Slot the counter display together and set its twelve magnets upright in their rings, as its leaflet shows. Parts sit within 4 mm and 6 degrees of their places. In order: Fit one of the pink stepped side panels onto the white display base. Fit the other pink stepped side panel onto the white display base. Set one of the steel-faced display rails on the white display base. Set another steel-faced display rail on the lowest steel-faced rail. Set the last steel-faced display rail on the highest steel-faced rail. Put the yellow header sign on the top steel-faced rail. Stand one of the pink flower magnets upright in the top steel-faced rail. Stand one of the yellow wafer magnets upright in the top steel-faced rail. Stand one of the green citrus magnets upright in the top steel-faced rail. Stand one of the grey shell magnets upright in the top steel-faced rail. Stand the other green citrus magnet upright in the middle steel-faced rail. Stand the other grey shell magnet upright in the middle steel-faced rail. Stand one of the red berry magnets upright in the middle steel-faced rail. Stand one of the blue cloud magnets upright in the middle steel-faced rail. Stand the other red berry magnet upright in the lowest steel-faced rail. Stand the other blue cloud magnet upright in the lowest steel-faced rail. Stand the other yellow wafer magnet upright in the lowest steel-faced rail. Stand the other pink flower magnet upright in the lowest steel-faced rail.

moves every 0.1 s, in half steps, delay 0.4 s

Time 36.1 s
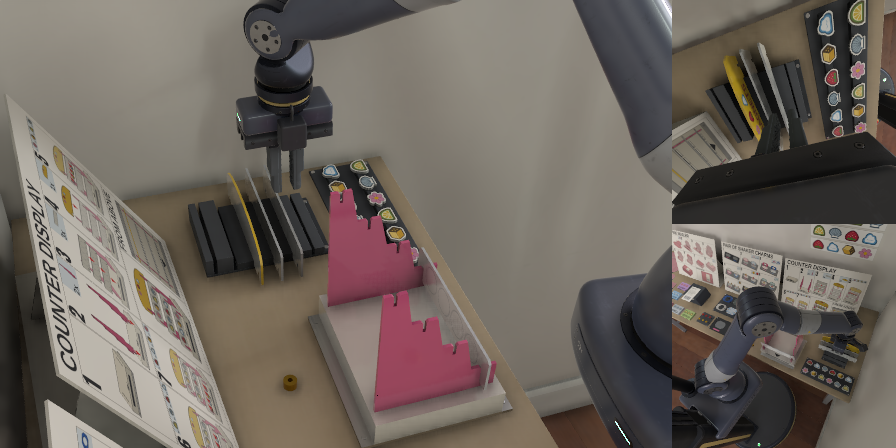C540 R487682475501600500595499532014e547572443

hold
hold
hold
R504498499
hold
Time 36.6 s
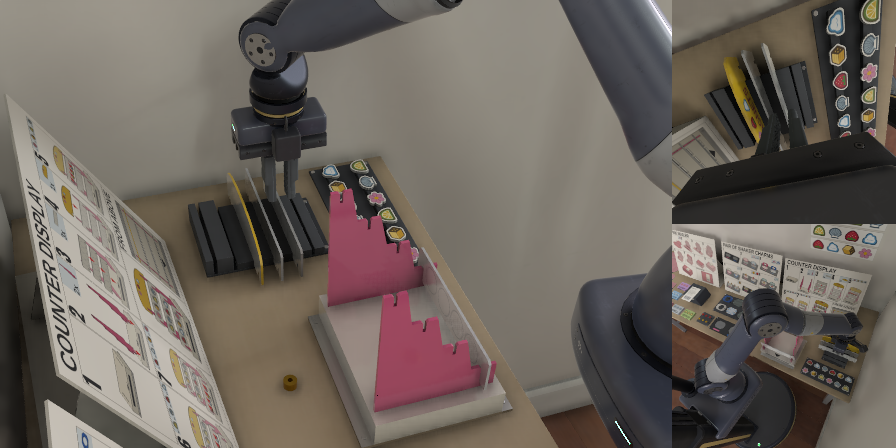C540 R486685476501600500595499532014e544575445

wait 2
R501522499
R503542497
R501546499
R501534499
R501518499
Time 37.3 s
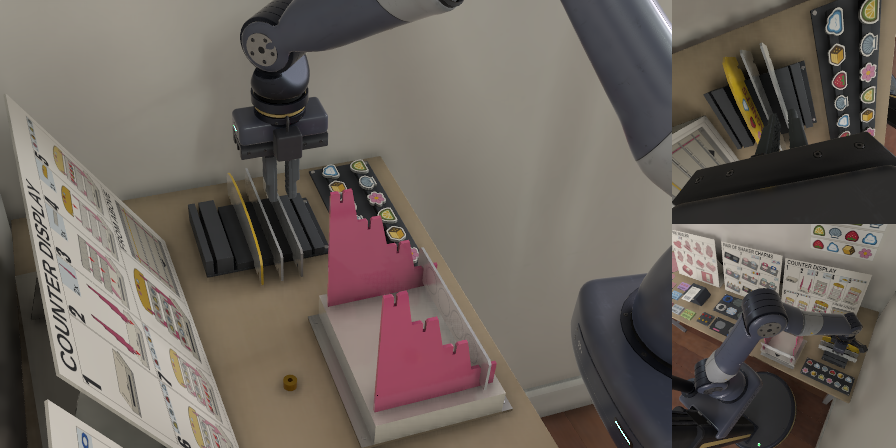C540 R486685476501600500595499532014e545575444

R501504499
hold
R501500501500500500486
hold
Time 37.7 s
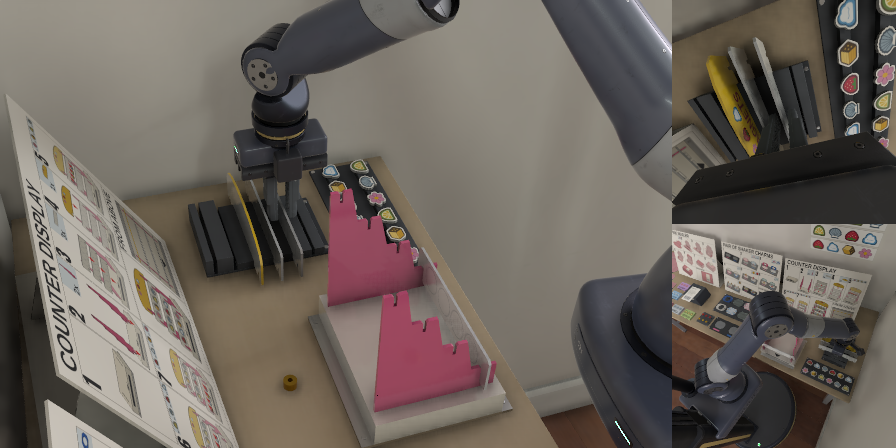C540 R487694475501600500595499532014e541579446

hold
R501498499
hold
hold
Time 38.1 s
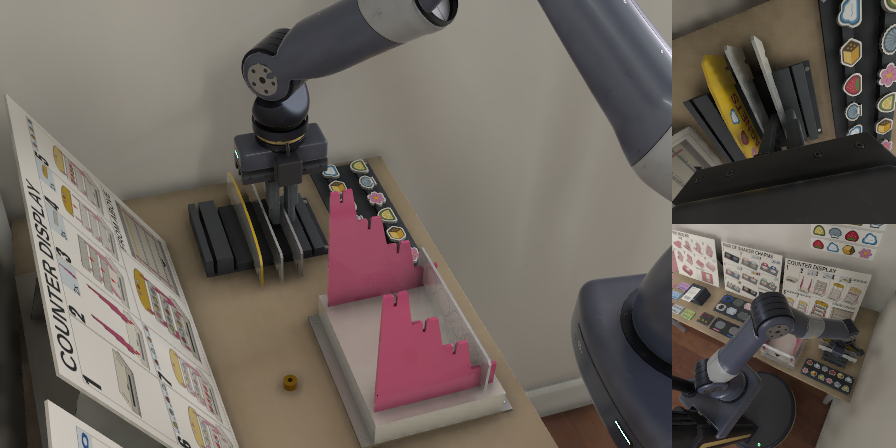C540 R487695475501600500595499532005e541579446

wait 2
R503474500
R510450499
R533432497
R555426495
R572424493
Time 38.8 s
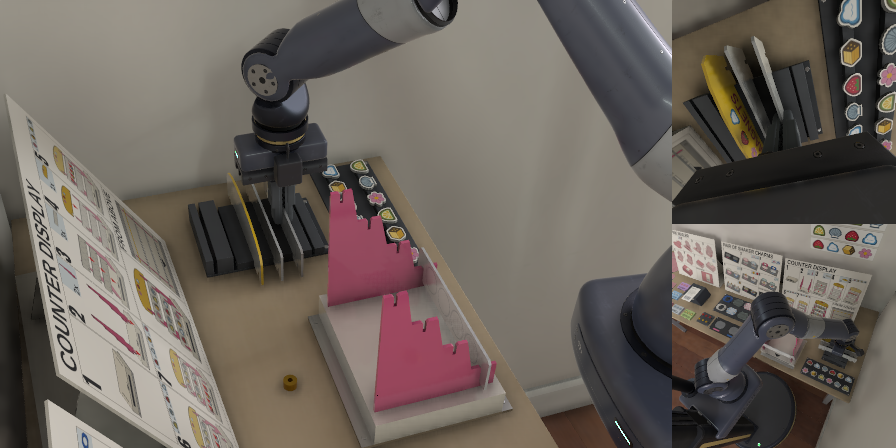C540 R487694475501600500595499532002e541579446

R580428492
R583430489
R579434482
R571444459
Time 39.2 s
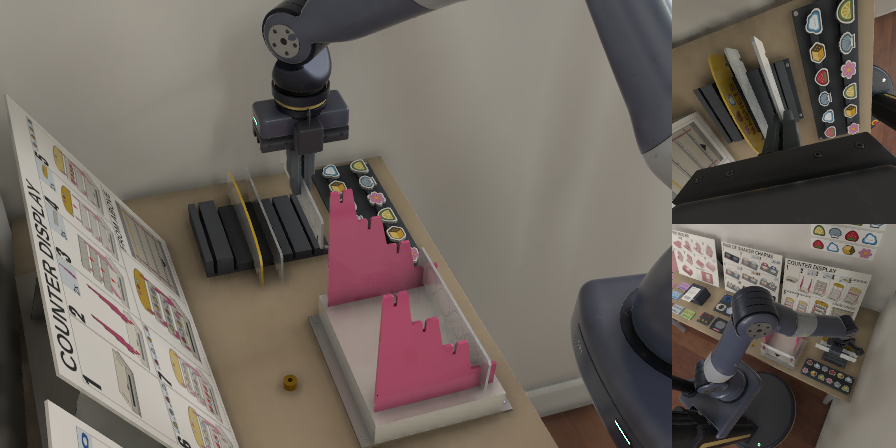C540 R495680475500600500595500532002e550570443

R562460435
R546480414
R533494402
R526500398
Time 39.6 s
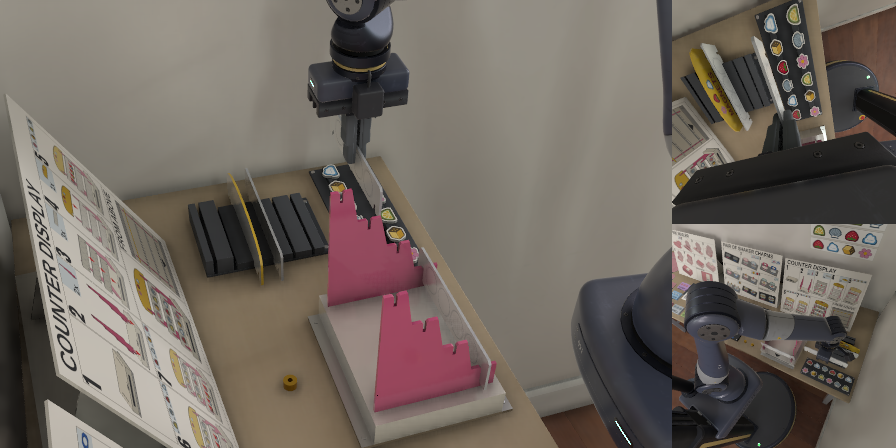C540 R512666471500600500595500532002e566558437

R526500398
R524502396
R526502398
R522504409
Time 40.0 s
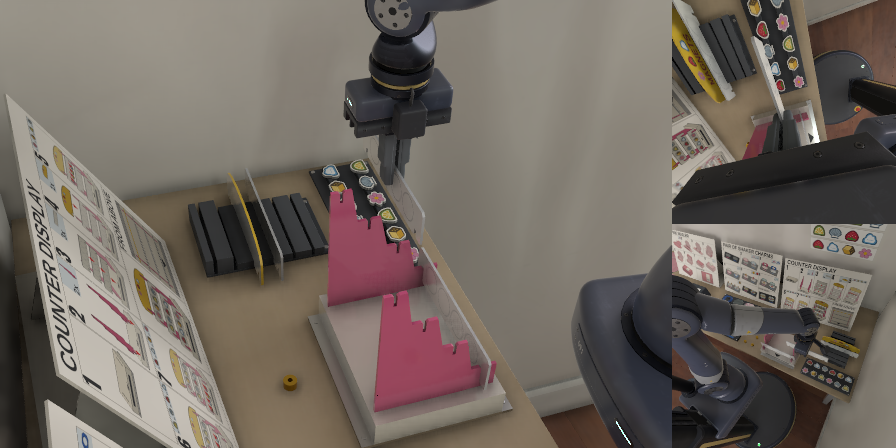C540 R521662452501600501595499532002e579551426

R516506423
R511510441
R507510464
R504506483
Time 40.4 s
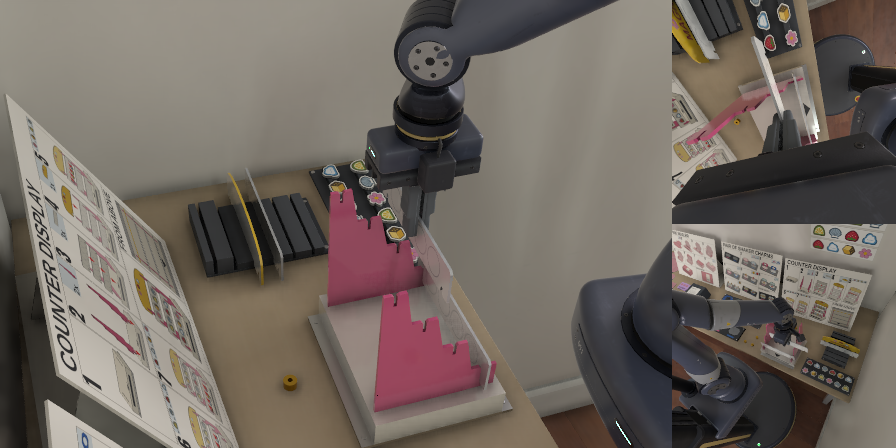C540 R527663431501600501595499532002e587549418

hold
hold
hold
hold
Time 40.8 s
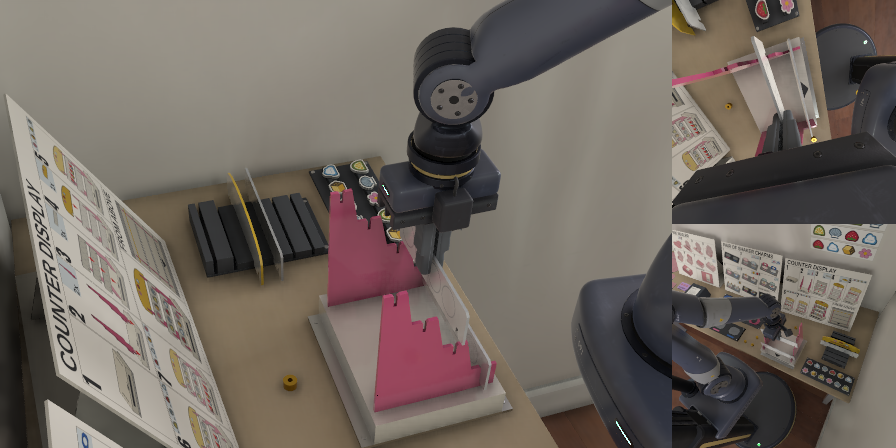C540 R529665420501600501595499532002e589548415

hold
R497500500
hold
R499500501
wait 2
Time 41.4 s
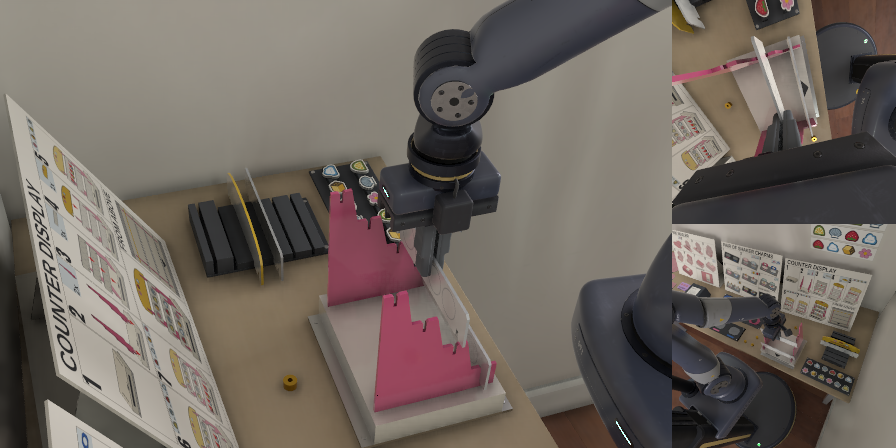C540 R529665420501600500595499532002e589548415

R501508501
R500518503
R499520501
R500518500
R500518500
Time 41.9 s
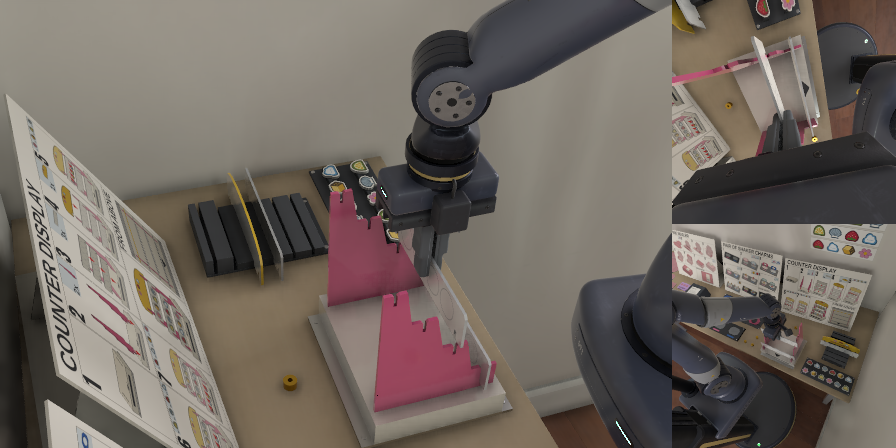C540 R528665420501600500595499532002e588548415

R500520500
R501520501
R500520500
R500512500
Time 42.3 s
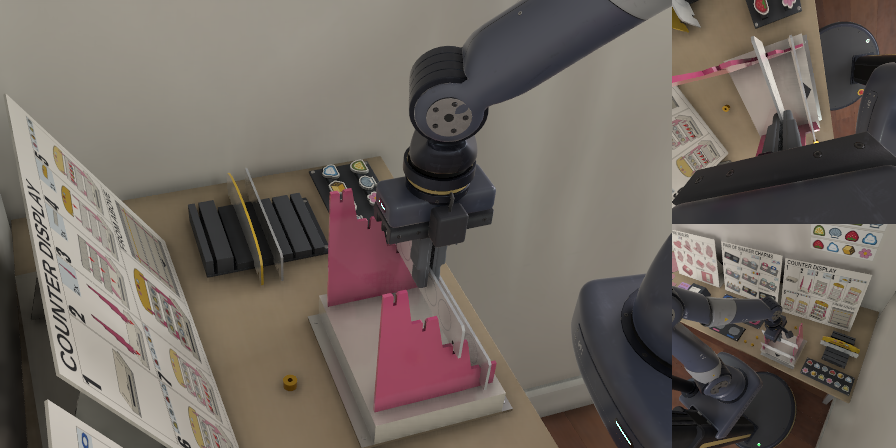C540 R528670420501600500595499532002e585549415

hold
hold
R500504500500500500512
hold
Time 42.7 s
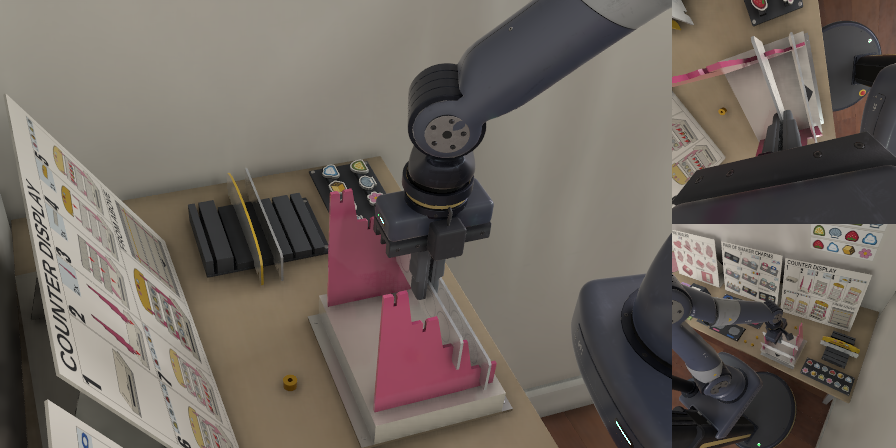C540 R528674420501600500595499532003e581550416

hold
R501498501
hold
hold
hold
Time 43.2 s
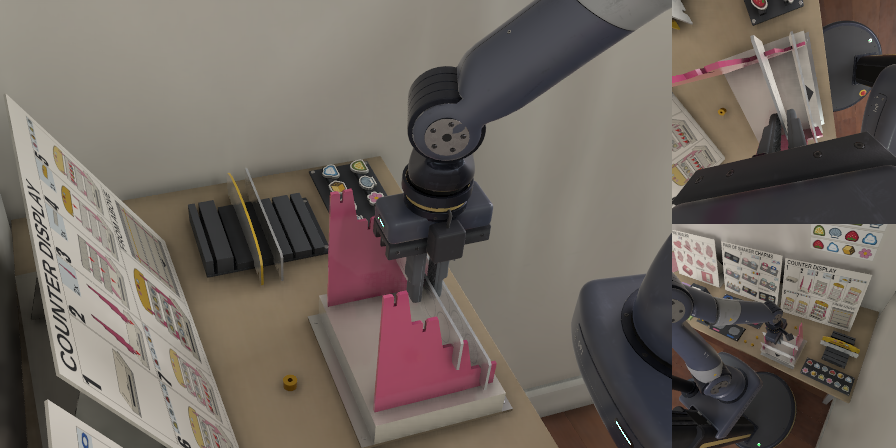C540 R528674420501600500595499532015e580550416

R500474500
R500450506
R496444534
R493452566
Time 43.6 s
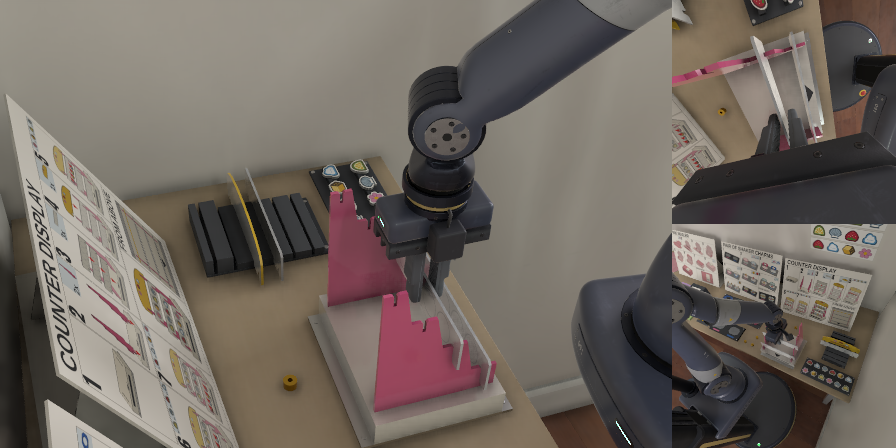C540 R528674420501600500595499532015e580550416

R489472592
R488492606
R487502610
R484504610
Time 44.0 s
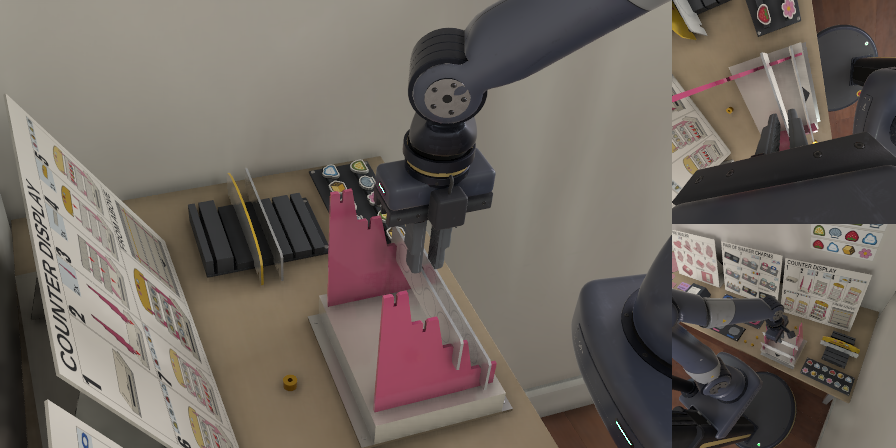C540 R528665425501600500595499532015e587548416

R473510604
R456516594
R432526571
R411534551
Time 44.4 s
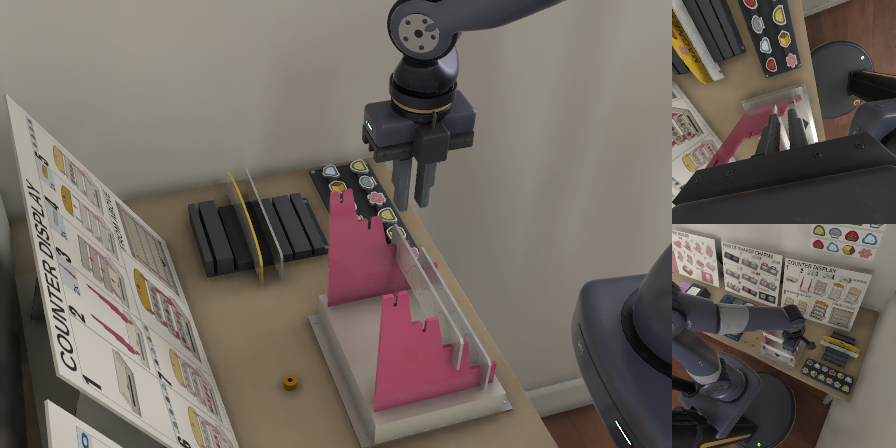C540 R525662447501600500595500532015e585549421

R401538534
R400540527
R401540523
R403540521
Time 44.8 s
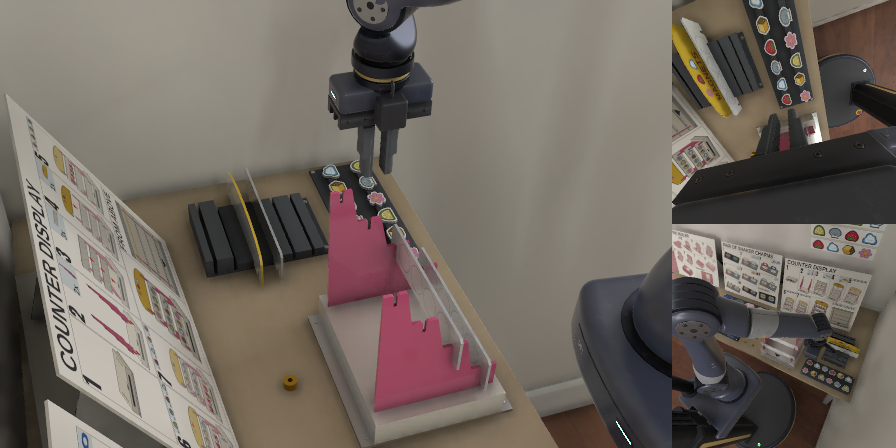C540 R513666464501600499595499532015e572554431

R414544519
R433546516
R461542508
R487534501
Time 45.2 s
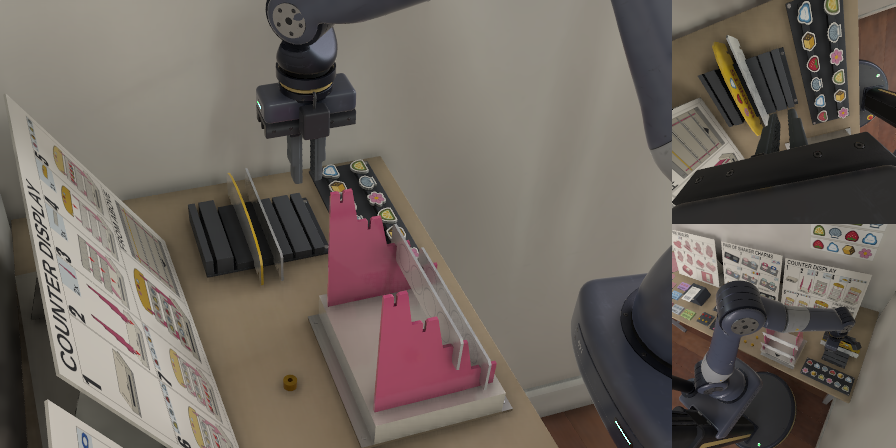C540 R492674471501600500595499532015e554565439

R500518500
R501506499
R501500499
hold
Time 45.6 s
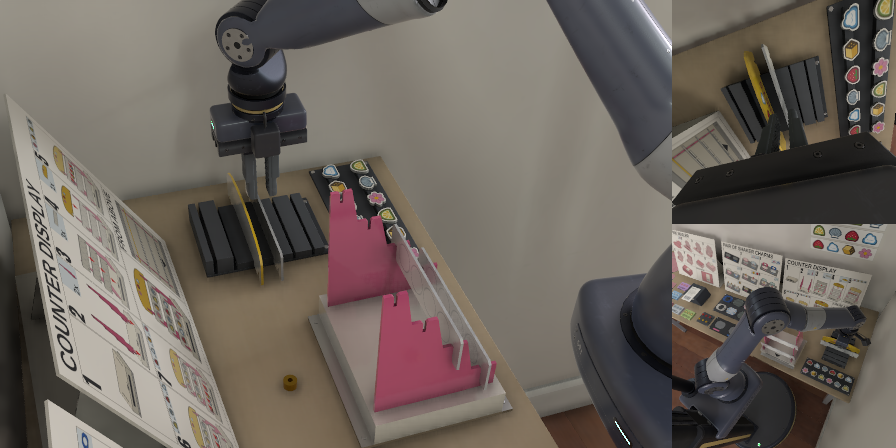C540 R480684474501600500595499532015e542577443

hold
hold
hold
R504498499
hold
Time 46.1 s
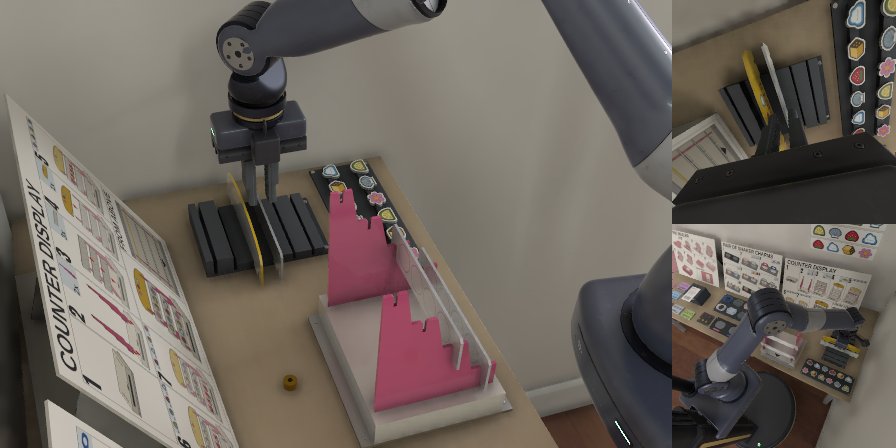C540 R480685474501600500595499532015e541578444

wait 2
R501520499
R501542499
R501546499
R501534499
R503518500
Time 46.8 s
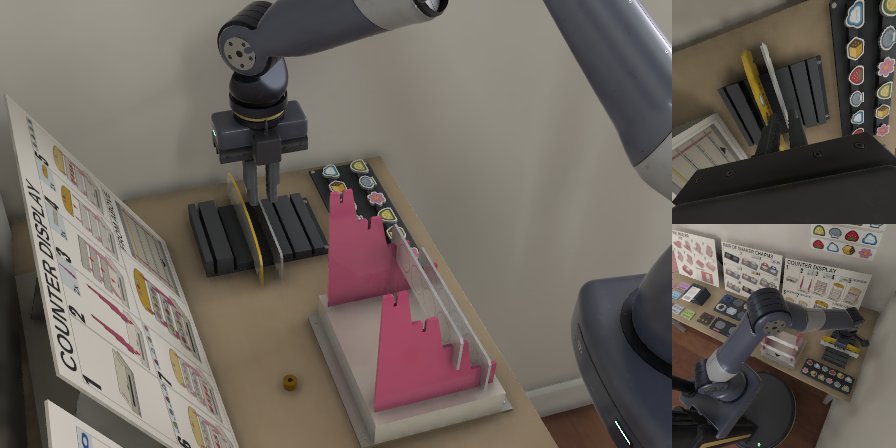C540 R480686474501600500595499532015e541578444

hold
hold
R501498499500500500486
hold
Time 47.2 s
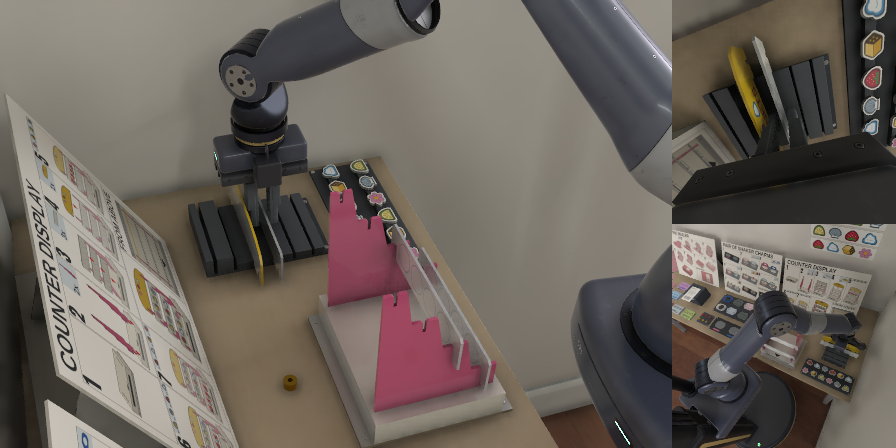C540 R480694473501600500595499532015e538582445

hold
hold
hold
hold
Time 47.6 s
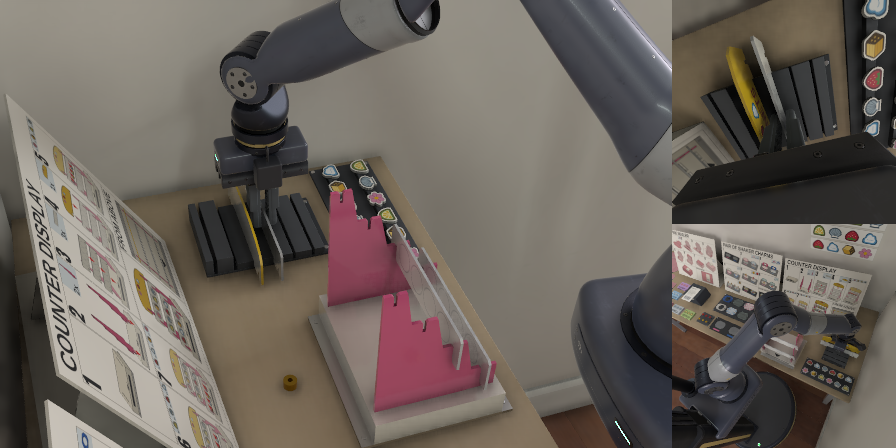C540 R480695473501600500595499532005e538582445

R503476500
R507452499
R523430498
R540420496
R553412492
R557414491
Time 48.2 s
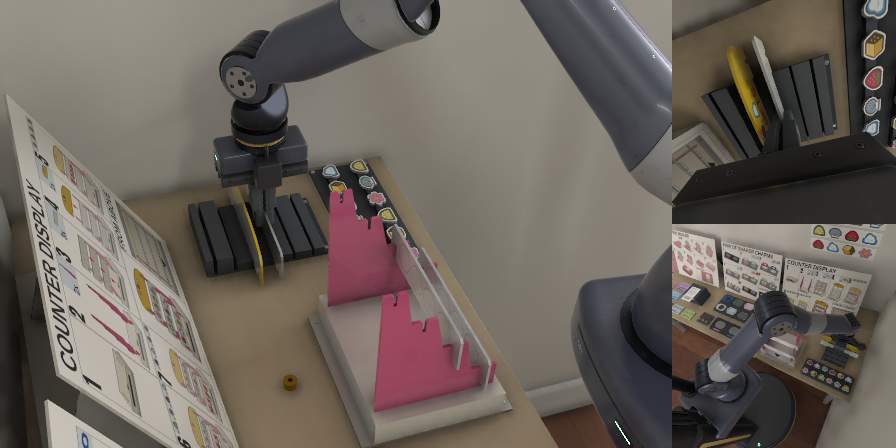C540 R480693473501600500595499532002e539581445

R558416493
R560416491
R562418484
R561424474
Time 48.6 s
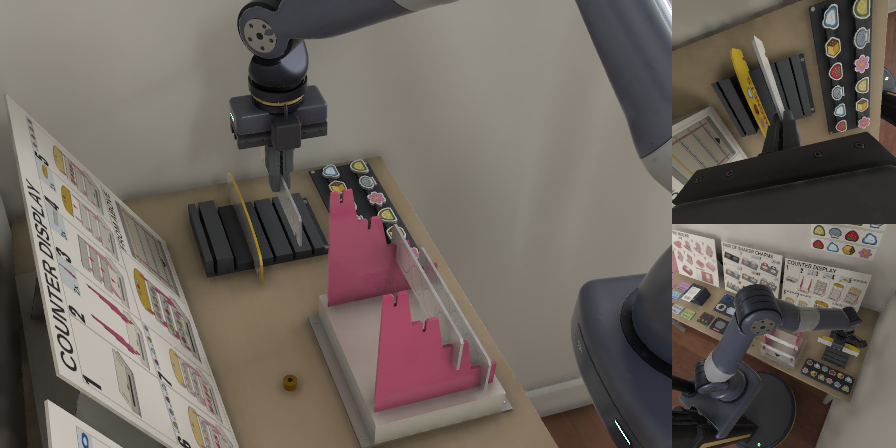C540 R488677472501600500595499532002e549570441

R553442451
R544462427
R536482410
R530494402
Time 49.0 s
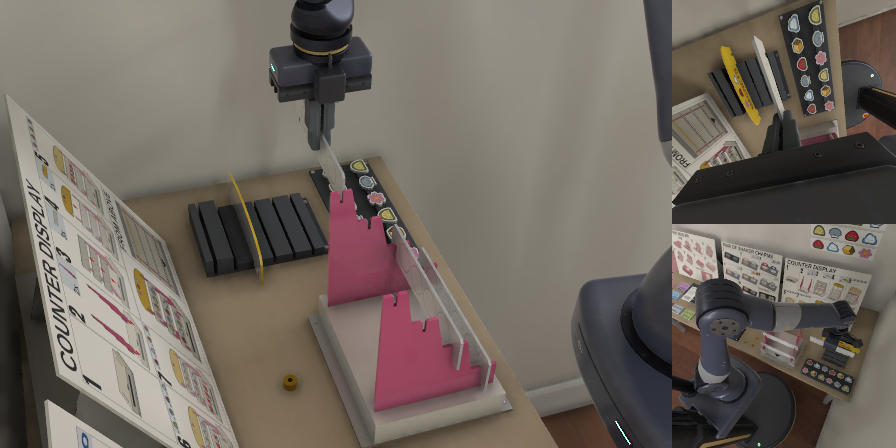C540 R500659470500600500595499532002e564558435

R526500401
R524502399
R523502400
R524502405
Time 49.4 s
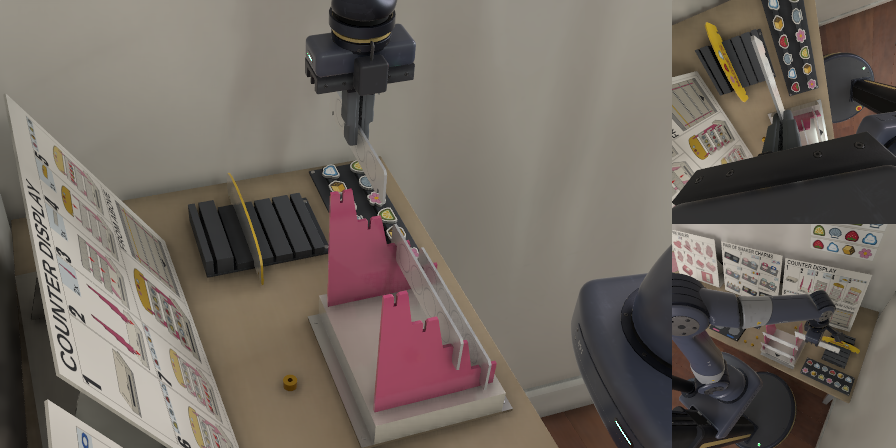C540 R510650456501600501595499532002e577552425

R522504415
R516506428
R509508448
R507510466
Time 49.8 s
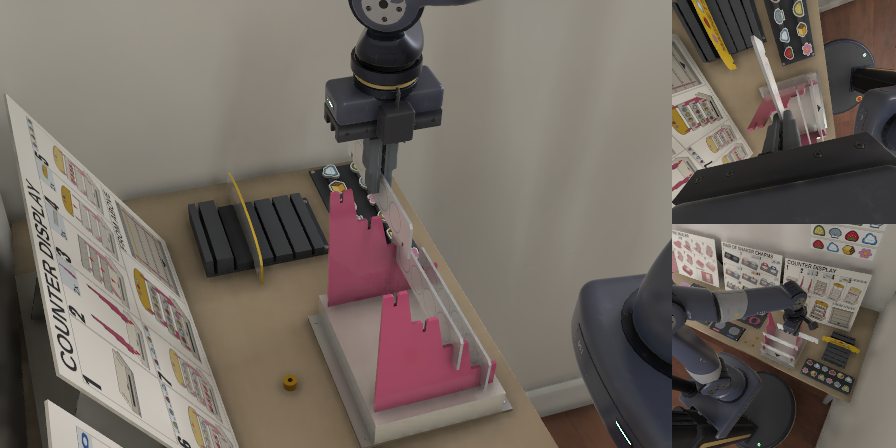C540 R516651434501600501595499532002e585549418

R502506485
hold
hold
R501498501
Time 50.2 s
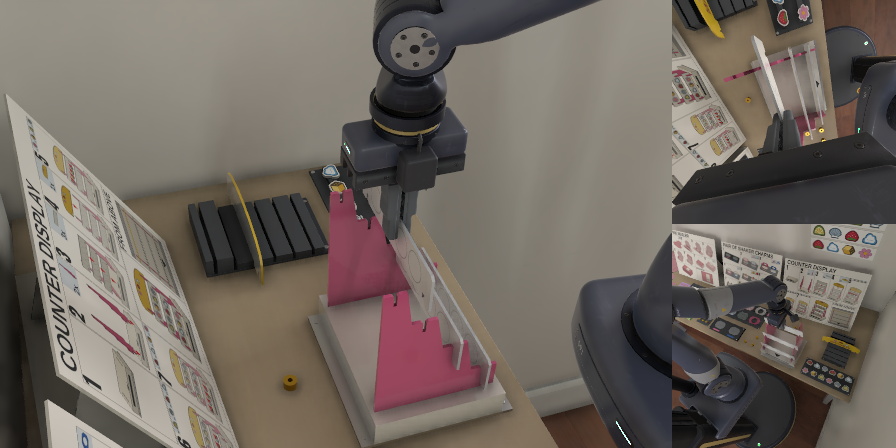C540 R519652419501600501595499532002e589548415

R501500501
R500508500
R499518501
R499520501
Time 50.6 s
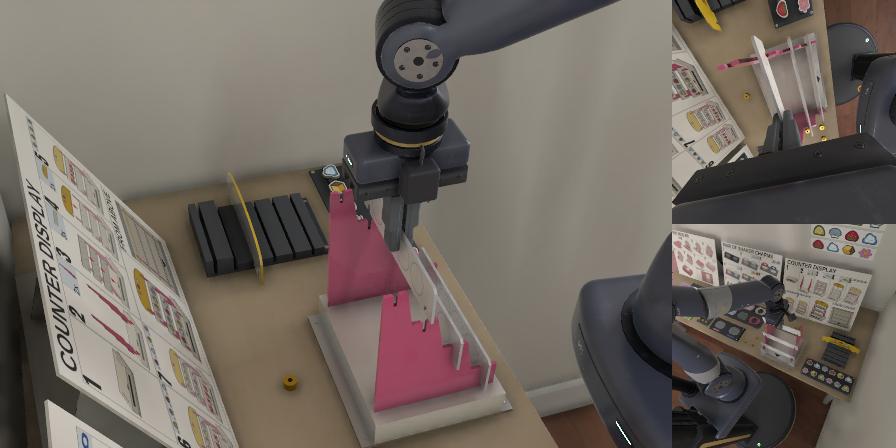C540 R520653417501600500595499532002e589548414

R501518501
R500516500
R500518500
R500522500
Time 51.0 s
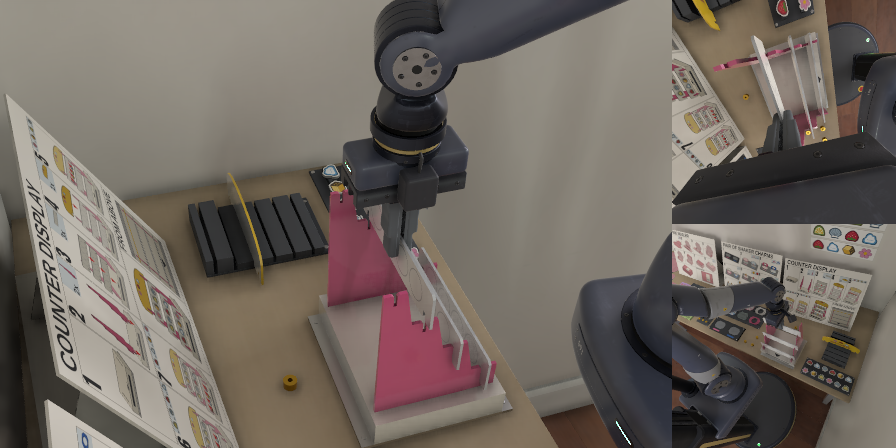C540 R519656417501600500595499532002e587548415

R501520501
R501512501
hold
hold
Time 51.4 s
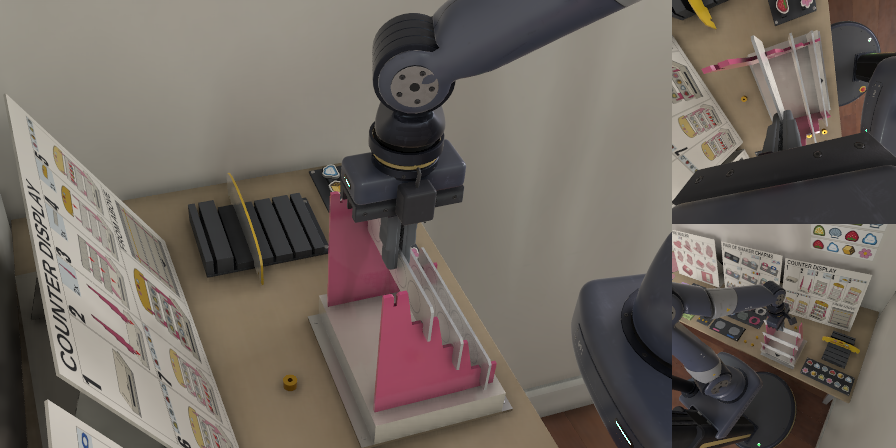C540 R519660417501600500595499532002e585549415

R501502501500500500512
hold
R500502500
hold
hold
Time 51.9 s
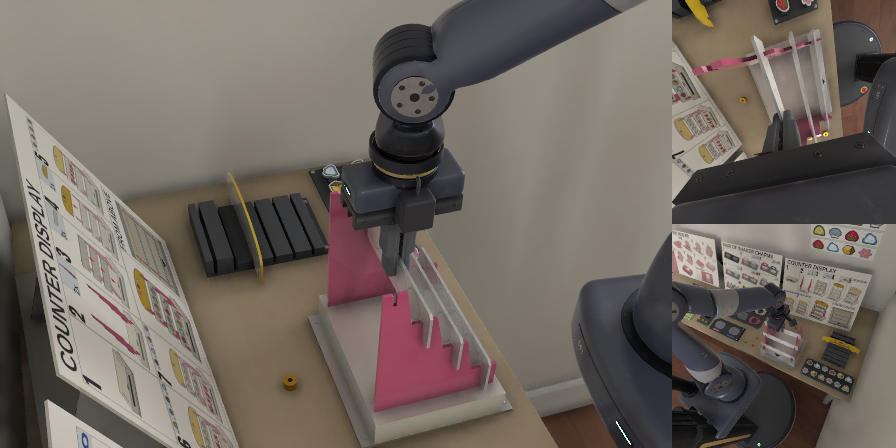C540 R519662417501600500595499532002e583549415

hold
hold
hold
hold
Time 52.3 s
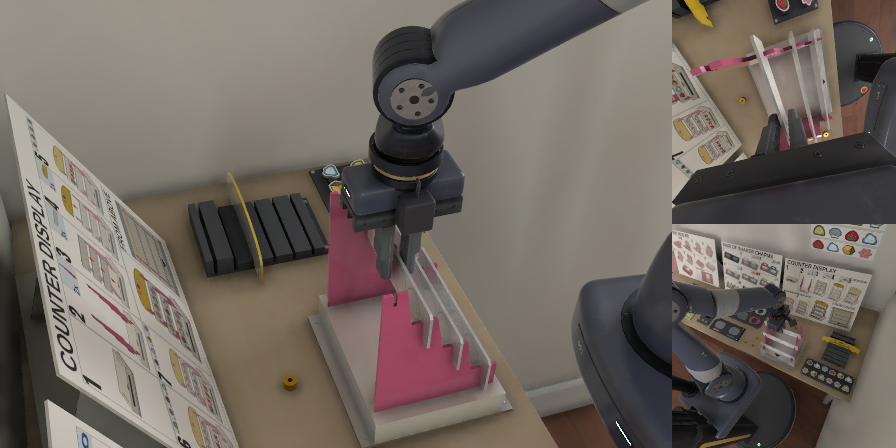C540 R519662417501600500595499532014e583549415

R500500503
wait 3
R500478500
R500454503
R499444525
R496448552
R491468576
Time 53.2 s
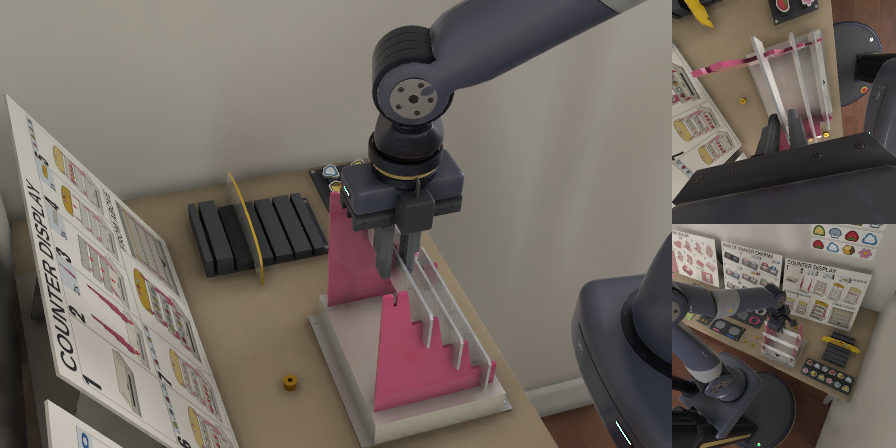C540 R519662417501600500595499532014e583549415

R489488594
R489502603
R487504601
R483506600
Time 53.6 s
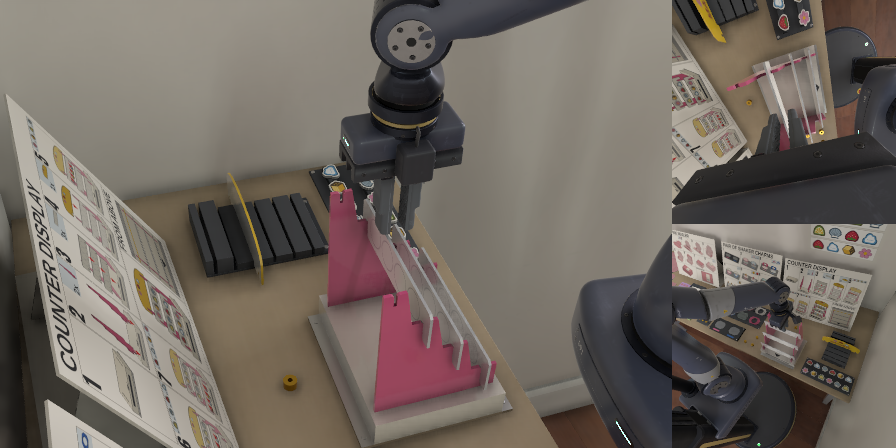C540 R519651424500600500595499532014e589548415

R475510597
R457522583
R441534565
R427544545
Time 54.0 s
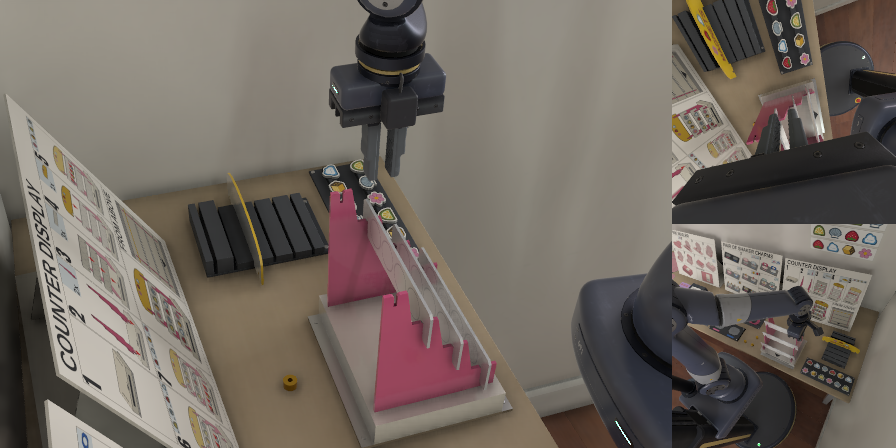C540 R516651446501600500595499532014e584549420

R418550532
R414550525
R415550523
R417550522
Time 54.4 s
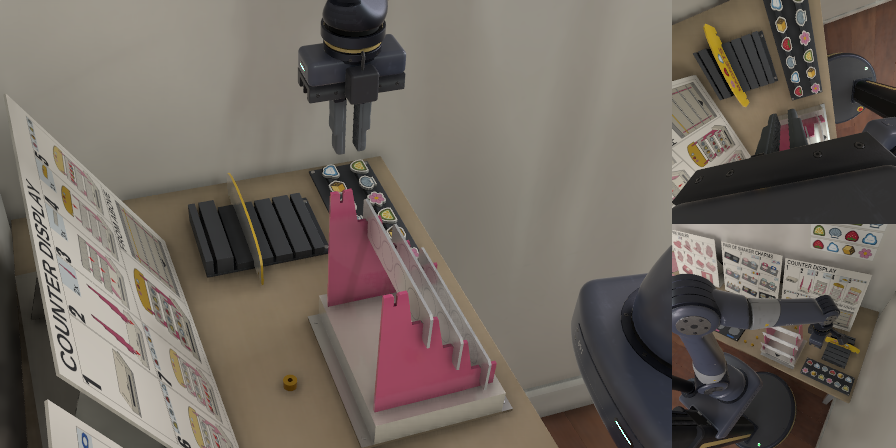C540 R505656462501600500595499532014e572554429

R421550521
R434552517
R451552512
R474542505
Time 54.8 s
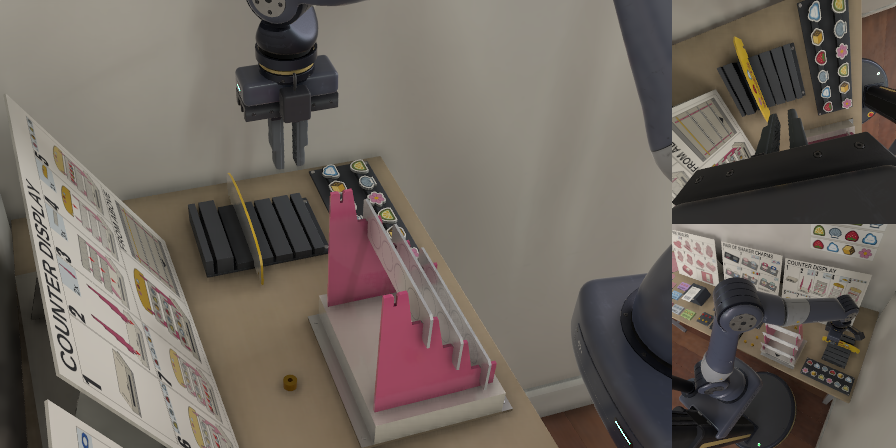C540 R487667468502600500595499532014e554565437

R492530500
R501514499
R501504499
hold
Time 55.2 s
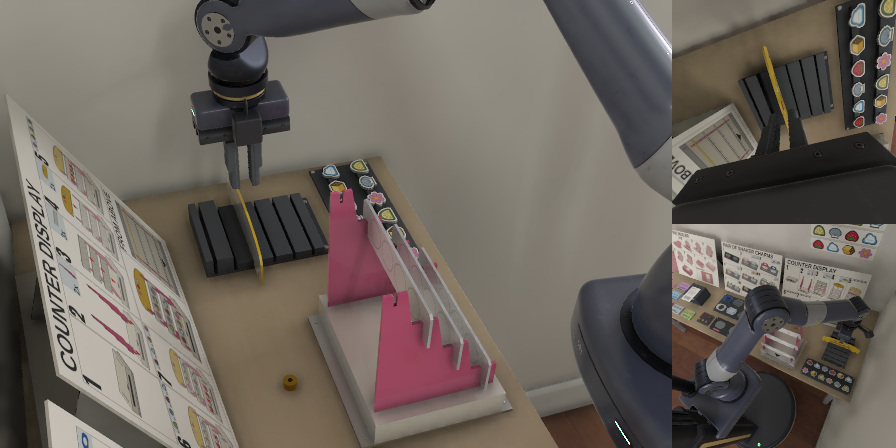C540 R474678472501600500595499532014e541577442

hold
hold
hold
R504498499
hold
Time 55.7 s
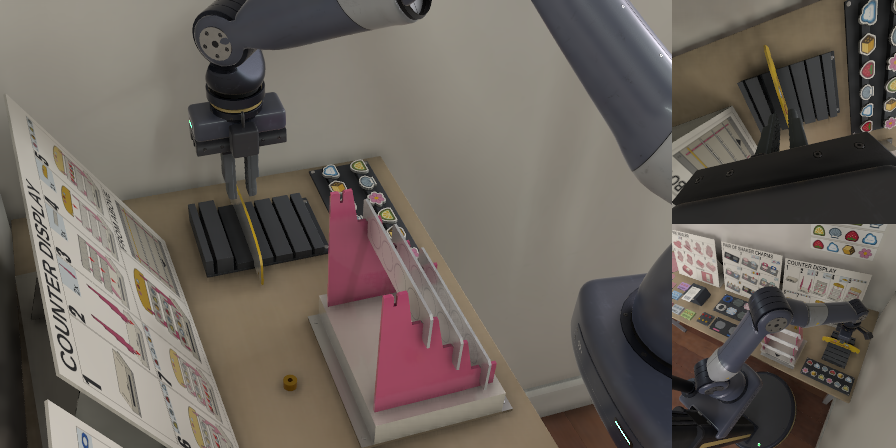C540 R474681472501600500595499532014e539579442

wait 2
R501512499
R501528499
R501538499
R503538500
R503530500
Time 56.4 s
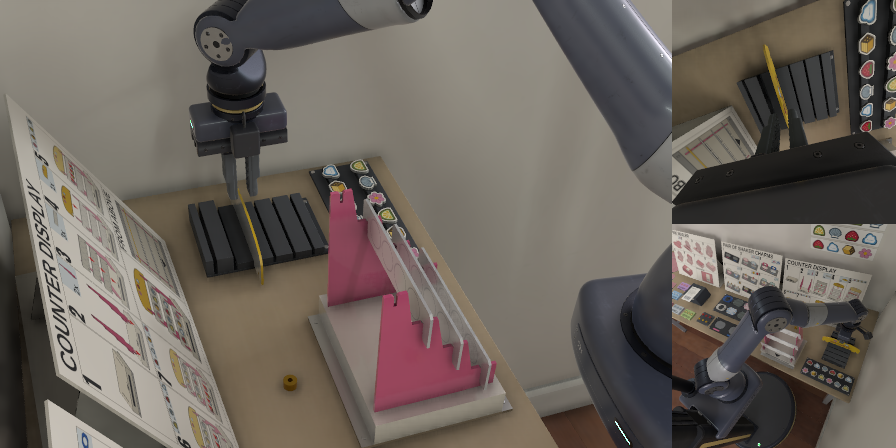C540 R474681472501600500595499532014e539579442

R503520500
R501508499
hold
hold
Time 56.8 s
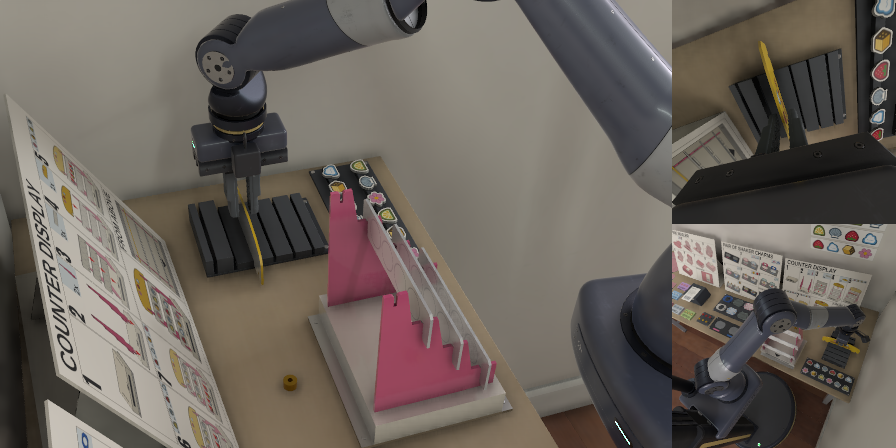C540 R474690471501600500595499532014e537582443

R500498500500500500486
hold
hold
R503498500
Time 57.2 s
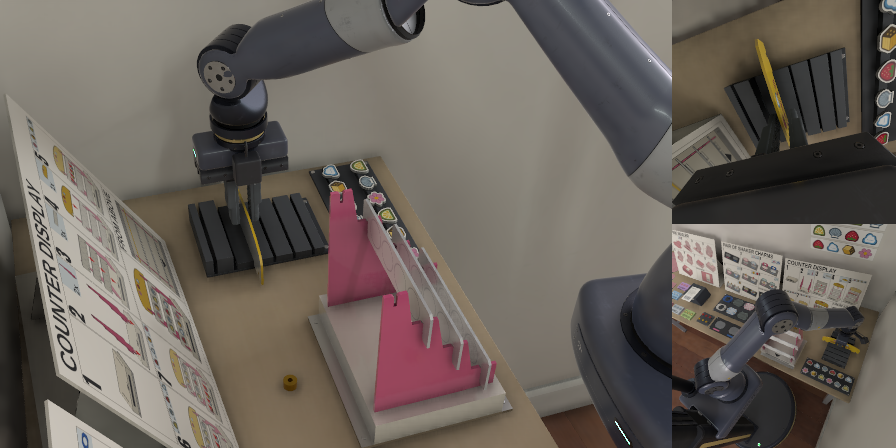C540 R474692471501600500595499532014e536584444

hold
hold
R503474500
R507446499
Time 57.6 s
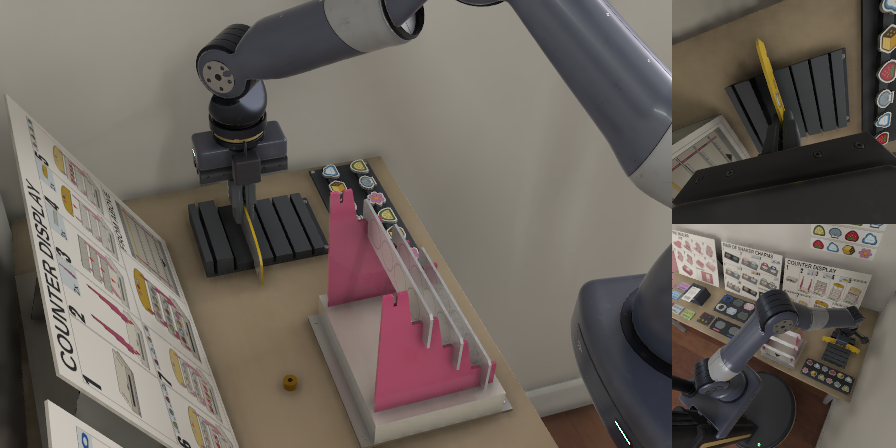C540 R474691471501600500595499532003e536584444

R521420497
R536410494
R546402493
R549402491
R551400491
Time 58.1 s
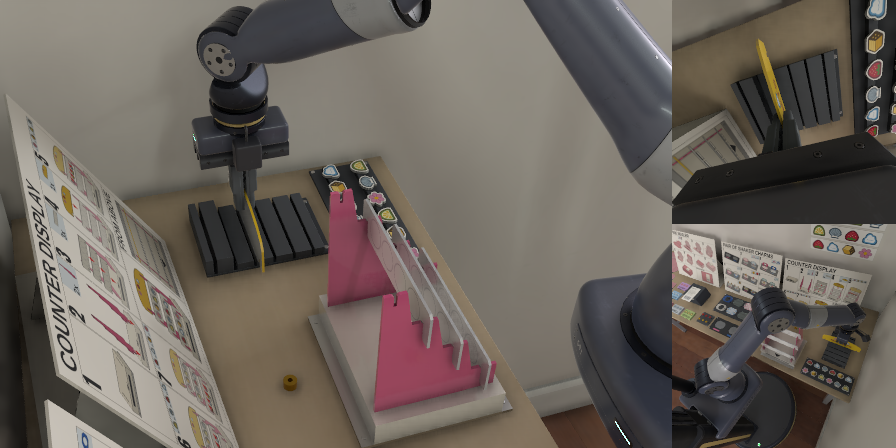C540 R475684471501600500595499532002e538581443

R551402491
R551402491
R550406487
R550416465
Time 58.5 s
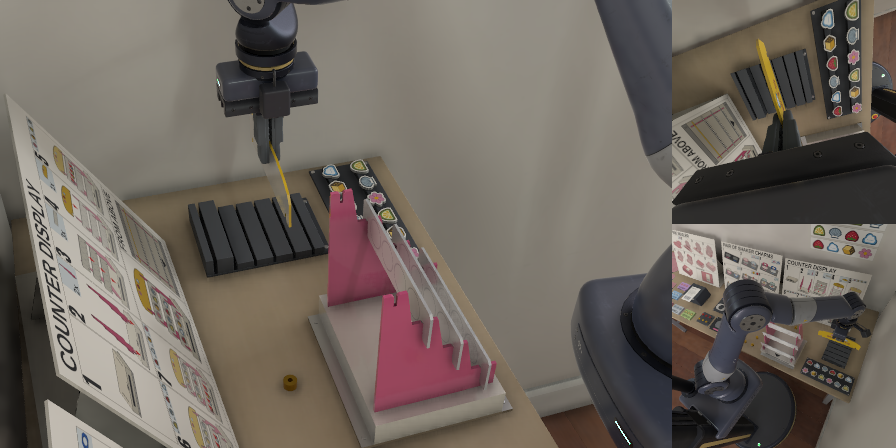C540 R484663470500600500595499532002e550568438

R548432440
R540460417
R533484402
R529498395
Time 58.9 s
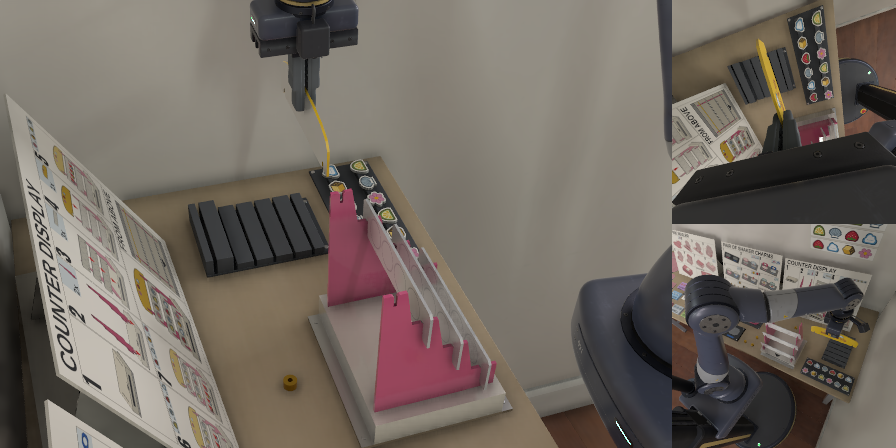C540 R495643467500600500595500532002e564558433

R526502395
R526502395
R526502395
R524504405
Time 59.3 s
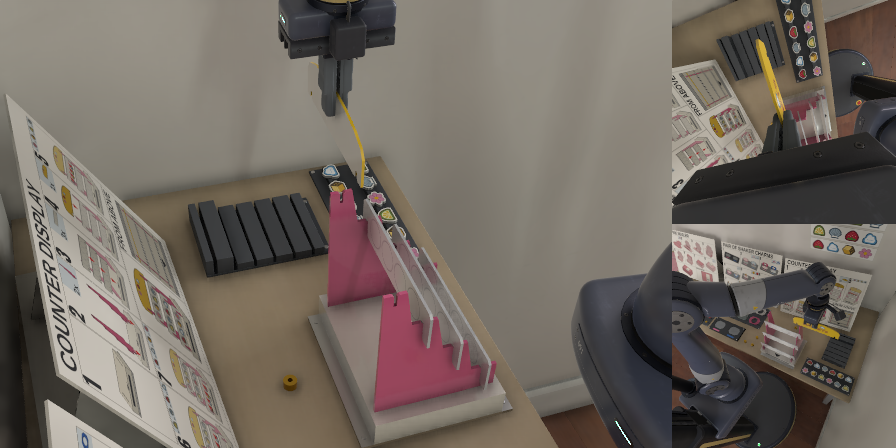C540 R503636448501600501595499532002e577551423

R519506417
R513510440
R507510464
R504506483
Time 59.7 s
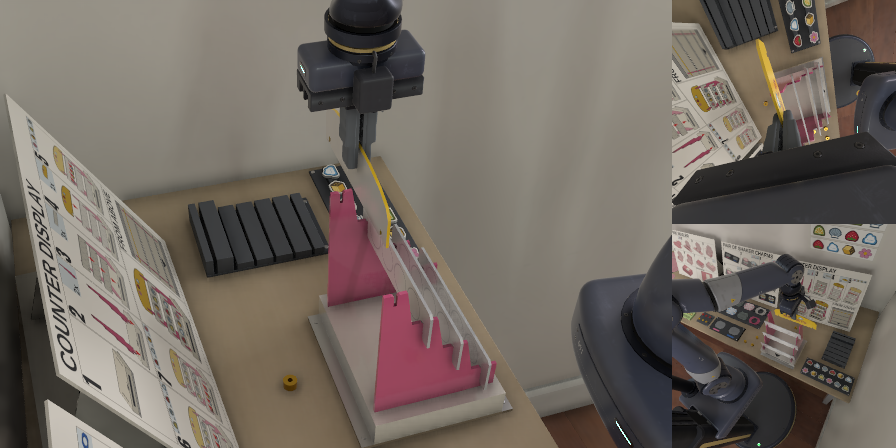C540 R509637426501600501595499532002e586549417

hold
R500500500
hold
hold
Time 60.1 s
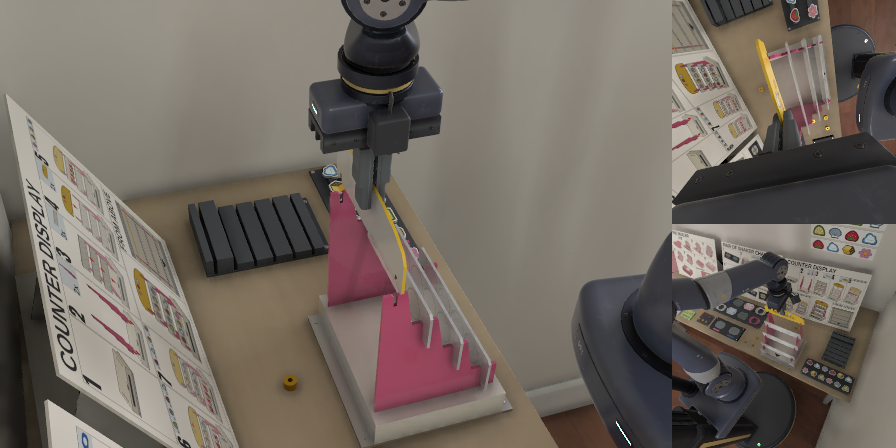C540 R512639414501600501595499532002e589548414

hold
hold
R500500503
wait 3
R499508501
R499518501
